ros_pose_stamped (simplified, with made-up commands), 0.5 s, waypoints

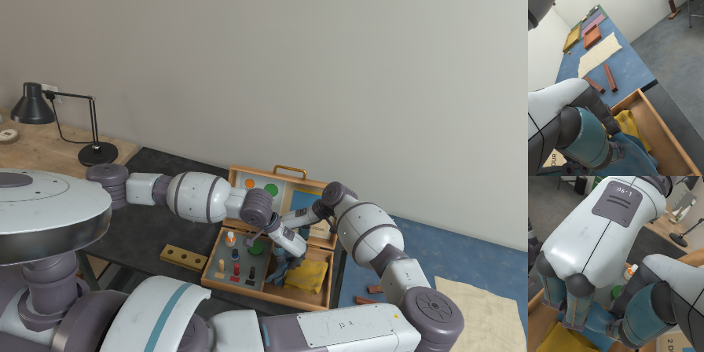R 601 -336 122, -9 0 -100, -3 100 1, 0, tips 22 44 153, 29 64 155, 6 59 153. L 528 -341 123, 9 0 -100, -3 100 0, 0, tips 20 -47 153, 29 -67 154, 4 -63 156. Base. Camera -163 -361 1096, 73 13 -67, 25 -97 8
right_pose: {position: {x: 0.6006, y: -0.3357, z: 0.1223}, orientation: {x: 0.016, y: -0.999, z: -0.002, w: 0.046}}
right_gripper: {position: 0.0000}
right_thumb: {thumb_x: 0.0217, thumb_y: 0.0440, thumb_z: 0.1534}
right_index: {index_x: 0.0289, index_y: 0.0640, index_z: 0.1553}
right_middle: {middle_x: 0.0061, middle_y: 0.0585, middle_z: 0.1532}
left_pose: {position: {x: 0.5283, y: -0.3414, z: 0.1229}, orientation: {x: -0.013, y: 0.999, z: -0.001, w: 0.043}}
left_gripper: {position: 0.0000}
left_thumb: {thumb_x: 0.0202, thumb_y: -0.0472, thumb_z: 0.1533}
left_index: {index_x: 0.0287, index_y: -0.0675, index_z: 0.1539}
left_middle: {middle_x: 0.0042, middle_y: -0.0634, middle_z: 0.1558}
base: {forward: 0.0000, left: 0.0000, turn_left: 0.000}

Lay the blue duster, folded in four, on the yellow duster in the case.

right_pose: {position: {x: 0.6037, y: -0.3880, z: 0.0671}, orientation: {x: 0.016, y: -0.999, z: -0.001, w: 0.044}}
right_thumb: {thumb_x: 0.0244, thumb_y: 0.0749, thumb_z: 0.1413}
right_index: {index_x: 0.0286, index_y: 0.0407, index_z: 0.1450}
right_middle: {middle_x: 0.0068, middle_y: 0.0516, middle_z: 0.1497}
left_pose: {position: {x: 0.5288, y: -0.3935, z: 0.0655}, orientation: {x: -0.014, y: 0.999, z: -0.002, w: 0.045}}
left_thumb: {thumb_x: 0.0248, thumb_y: -0.0765, thumb_z: 0.1409}
left_index: {index_x: 0.0288, index_y: -0.0510, index_z: 0.1467}
left_middle: {middle_x: 0.0066, middle_y: -0.0512, middle_z: 0.1488}
